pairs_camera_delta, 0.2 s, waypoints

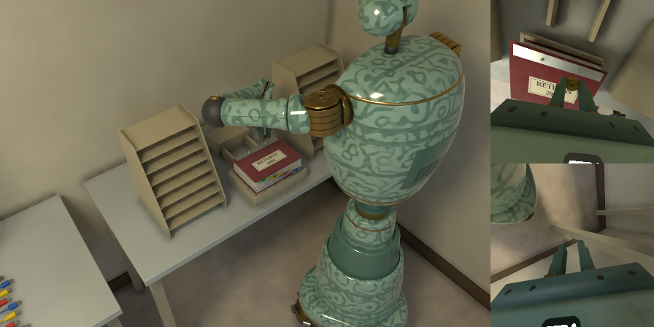R 621 110 1942, -26 34 90, -53 -83 16, 22. L 75 -102 1687, 7 73 68, 76 -48 44, 22. Base. Camera 2041, -6 -73 -69

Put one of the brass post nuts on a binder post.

R: position x=+0 y=-1 z=+0 rotation rx=+0.1 ry=-0.2 rz=+0.3 | L: position x=+7 y=-3 z=+7 rotation rx=+0.3 ry=+0.0 rz=-0.1 grip=-22 | base forward=+0 left=+0 turn_left=+0.1
